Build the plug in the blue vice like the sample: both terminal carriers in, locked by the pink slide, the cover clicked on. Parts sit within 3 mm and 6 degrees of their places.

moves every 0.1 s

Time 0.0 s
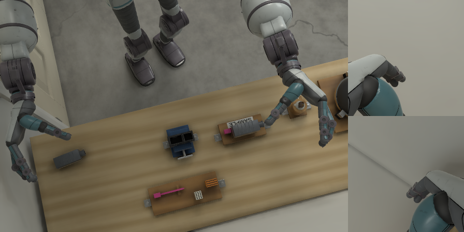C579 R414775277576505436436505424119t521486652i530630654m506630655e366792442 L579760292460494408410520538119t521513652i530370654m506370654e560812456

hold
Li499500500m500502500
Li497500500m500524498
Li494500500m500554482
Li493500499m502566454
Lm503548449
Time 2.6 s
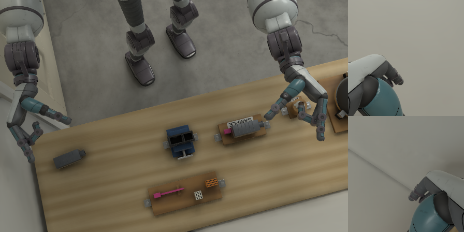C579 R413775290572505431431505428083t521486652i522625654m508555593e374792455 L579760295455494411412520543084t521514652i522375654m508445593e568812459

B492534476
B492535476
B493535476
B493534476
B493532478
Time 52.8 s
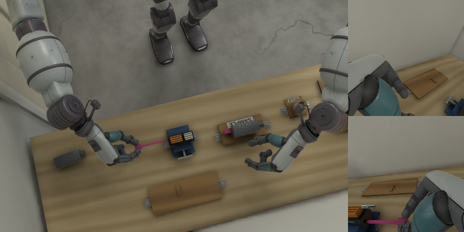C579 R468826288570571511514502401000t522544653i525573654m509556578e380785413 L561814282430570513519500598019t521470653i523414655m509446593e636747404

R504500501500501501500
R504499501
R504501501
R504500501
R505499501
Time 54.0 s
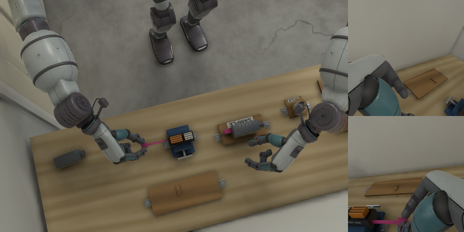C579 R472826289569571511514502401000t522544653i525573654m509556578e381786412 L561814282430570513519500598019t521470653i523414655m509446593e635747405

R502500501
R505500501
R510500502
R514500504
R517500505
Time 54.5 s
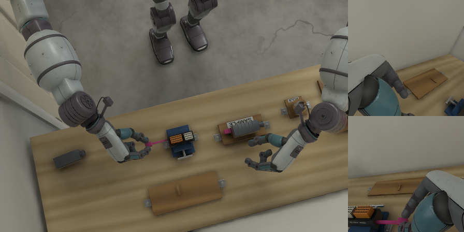C579 R476826290569571511514502401000t521544653i525573654m509556578e382787412 L561814282430570513519500598019t521470653i523414655m509446593e635747405

R518500505
R519500505
R518500504
R516500504
R513500504
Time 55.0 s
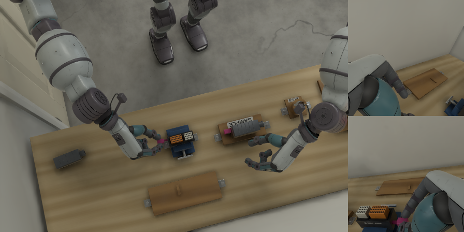C579 R486826292569571511514502401000t521544653i525573654m509556578e387790412 L561814282430570513519500598019t521470653i523414655m509446593e635747405

R510500503
R506500501
hold
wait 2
Rt501508497i501492497
Rt500502499i500498499
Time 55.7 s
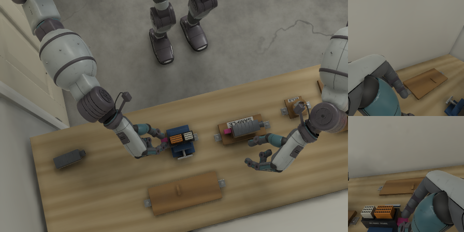C579 R489826293569571511514502401000t521544652i525573654m509556578e388791412 L560814282430570513519500598019t521470653i523414655m509446593e635747404

Rt500499500i500501500
hold
Rt501499500i500501500 L500500500
Ri500501500
Rt501498500i500502500
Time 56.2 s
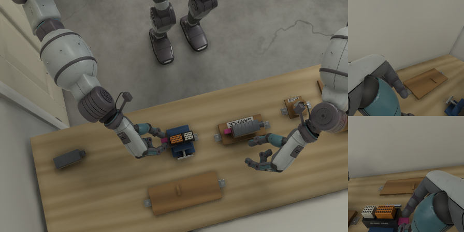C579 R489826293569571511514502401003t521542653i524575654m509556578e388791412 L561814282430570513519500598019t521470653i523414655m509446593e635747405

Ri500502500
R499499500t500497500i500502500m500500501
R498496500t500493500i499506500m500499506
R496490499t500490500i498509500m500500507
R492483498499500503500t501488500i498512500m500500507
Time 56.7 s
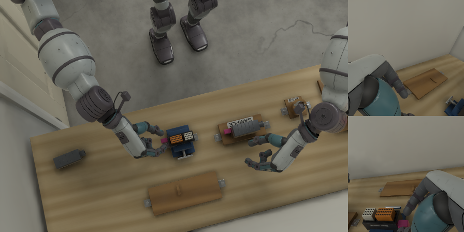C579 R488823293569572511514502401016t521533653i523583654m509555584e387791412 L561814282430570513519500598019t521470653i523414655m509446593e635747404

R489479498499500506500t500488500i498512500m500501505
R488478497498500509500
R488482497497500510500m500499506
R490488498498500508500
R494493499499500505500
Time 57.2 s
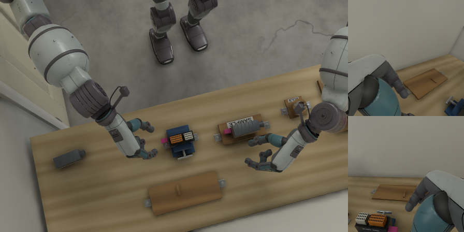C579 R481815292558581508514500401031t521523653i522594654m509555592e381784408 L561814282430570513519500598019t521470653i523414655m509446593e635747404

hold
R500499499
hold
R500500500
Re503504502
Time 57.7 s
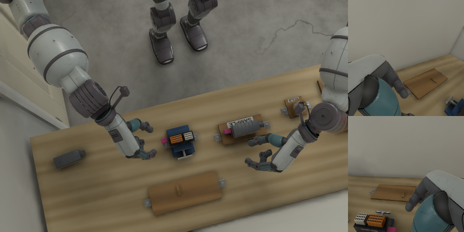C579 R481814291557582508514500401031t521523653i522594654m509554593e381784407 L561814282430570513519500598019t521470653i523414655m509446593e635747404

Re513514506
Re522523510
Re527525510
R500500500e528524510
Re530523509
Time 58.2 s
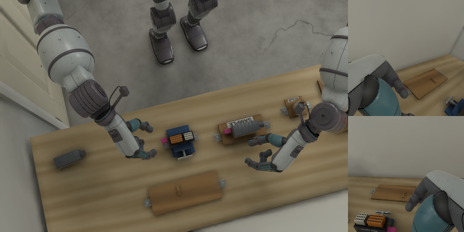C579 R481814291557582508514500401031t521523653i522594654m509554593e392795412 L561814282430570513519501598019t521470653i523414655m509446593e636747404

Re531522508
Re532521507
R500500500e533519506
Re534518505
R500499499e535517504
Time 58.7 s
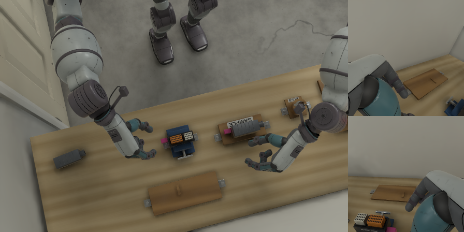C579 R481814291557582508514500401031t521523653i522594654m509554593e410806416 L561814282430570513519501598019t521470653i523414655m509446593e635747404

Re535515504
Re536513503
R500500500e527509501
Re511504501
hold
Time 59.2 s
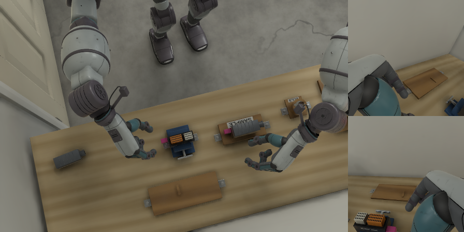C579 R481814292557582508514500401031t521523653i522594654m509554593e425812417 L561814282430570513519500598019t521470653i523414655m509446593e635747404

hold
hold
hold
R496500499499500503500
R491500498499499506500
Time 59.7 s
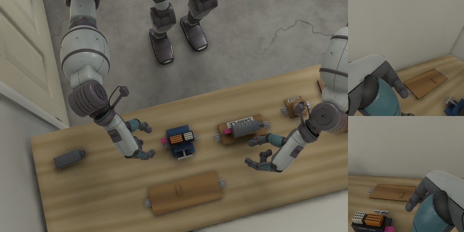C579 R479814291554584508514500401031t521523653i522594654m509554593e424811417 L561814282430570513519500598019t521470653i523414655m509446593e635747404

R483500498498498510500
R475501497497497514500
R467502496497496519500
R461502495496495523500
R458502494495495525500
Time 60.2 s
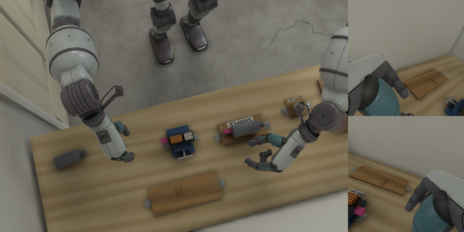C579 R461816289523597505521500402031t521523653i522594654m509554593e410805413 L560814282430570513519500598019t521470653i523414655m509446593e635747404

R457504495494495525500e468483496
R457504495493495525500
R458504495493495525500
R458503495493496525500
R458505495492496525500
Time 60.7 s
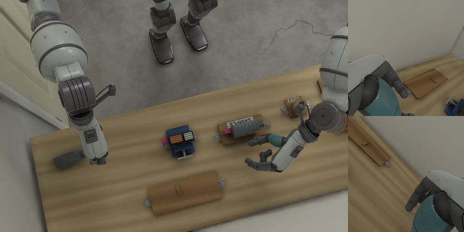C579 R435818286476597493530500405031t521523653i522594654m509554593e393795413 L561814282430570513519501598019t521470653i523414655m509446593e636747404

R458506496491495524500
R459506496491495523500
R464505497492496521500
R471505497494497517500
R480504498496498511500
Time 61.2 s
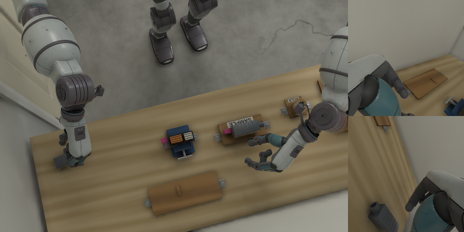C579 R414820284443579477537500407031t521523653i522594654m509554593e381788419 L560814282430570513519500598019t521470653i523414655m509446593e636747404

R488502499497499507500
R495501500
R499500500
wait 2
R501503498
R502507497
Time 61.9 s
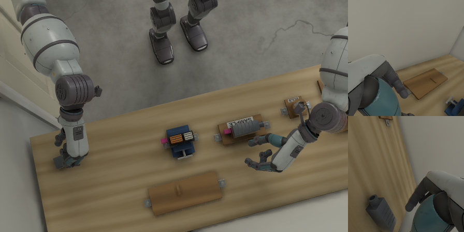C579 R412821283440576476538500407031t521523653i522594654m509554593e380788420 L560814282430570513519500598019t521470653i523414655m509446593e635747404

R503514495500501500500
R504519493500502500500
R503523495
R501523498t501501500i500499500
R500517500t500504500i500496500
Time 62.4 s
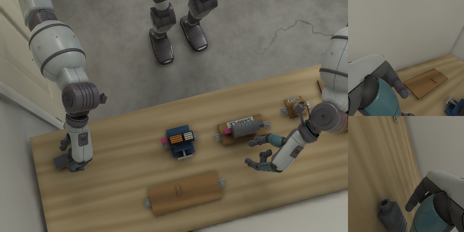C579 R414831281440576477536500407031t521523653i522594654m509554593e385792419 L561814282430570513519500598019t521470653i523414655m509446593e635747404

R500510500t501507500i501493500m500500499
R500504500t500500501i500500501m500500501
Rt500499500i500499500
Rt500499500m500500501
Rt500503500i500495500
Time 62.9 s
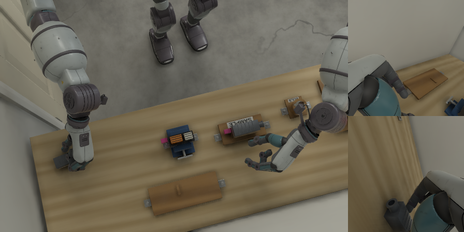C579 R414834281440576477536500407025t521526653i522589655m509554593e386792420 L561814282430570513519500598019t521470653i523414655m509446593e636747404

R500500500500501500500t500504500i500495500
Rt500504500i501495500
Rt500504500i501494500
Ri501495500
Rt500499500i500499500
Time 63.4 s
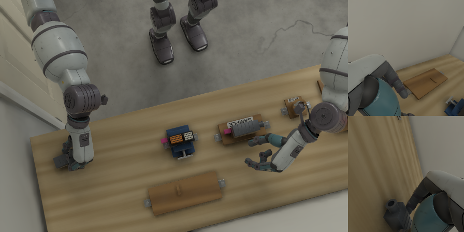C579 R414834281440576477535500406018t521530653i523583655m509554593e387793420 L561814282430570513519500598019t521470653i523414655m509446593e635747404

Rt501510498i501489497m500500498
Rt502523494i503478493m500499496
Rt503533490i505470489
Rm500500496
Rt503532490i505469489m500500496
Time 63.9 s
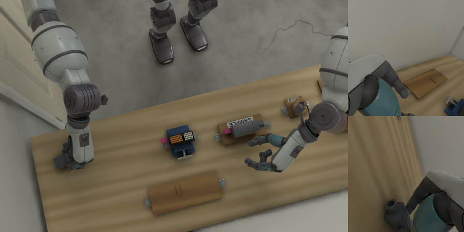C579 R414834281440576477535500406015t521532653i523581654m509554588e387793420 L560814282430570513519500598019t521470653i523414655m509446593e635747404

Rm500500496
Rm500500496
hold
Rm500500496
R500497500
